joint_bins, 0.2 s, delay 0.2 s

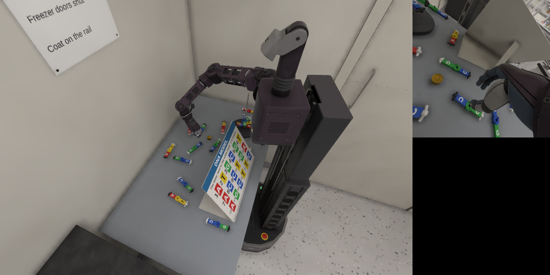R joints 75 42 -112 74 125 -72 -123, 419 -192 871, 0 0 -100, -78 63 1, 31, tips 13 18 104, 20 61 105, 6 61 106, -8 34 55, -18 33 50. Torso joints 759. Base. Camera 219 582 1752, 12 -64 -76, -99 -13 -5

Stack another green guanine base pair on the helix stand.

128 129 128 129 128 128 128 97 128 128 128 128 128 128 128 128 128 128 128 128 128 128 128 128 138 145 128
